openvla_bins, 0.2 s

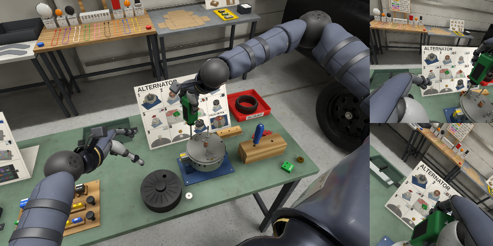R 13 -53 734, -1 70 72, -44 -65 62, 36, tips 9 23 123, 23 71 125, 5 75 126, -14 65 121, -28 68 109. L -147 72 639, 68 29 67, 36 66 -66, 96, tips 15 12 123, 24 -106 124, 6 -106 125, -10 -40 66, -22 -39 59. Base. Camera 804, -4 -70 -71

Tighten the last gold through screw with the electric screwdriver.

128 128 128 128 128 128 52 128 128 128 128 128 128 128 128 128 128 128 128 128 128 128 128 128 128 128 128 128 255 128 128 128 128 128 128 128 128 128 128 128 128 128 128 128 128 128 128
